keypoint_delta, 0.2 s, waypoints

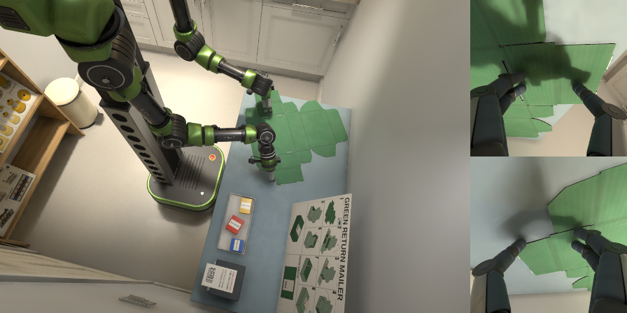R 175 1185 468, 25 97 5, -1 -5 100, 73, tips 0 -45 146, 12 47 146, -12 44 147. L 171 1184 819, 24 97 -3, 0 3 100, 74, tips 0 47 145, 12 -44 146, -12 -44 147. Base. Camera 2105, 1 91 41, 100 -1 0

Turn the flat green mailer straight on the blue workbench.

R463506499487499494510502484t500500500i500495501m500500500 L510508495510500487487501497t500495501i500496501m500500500 B500500500
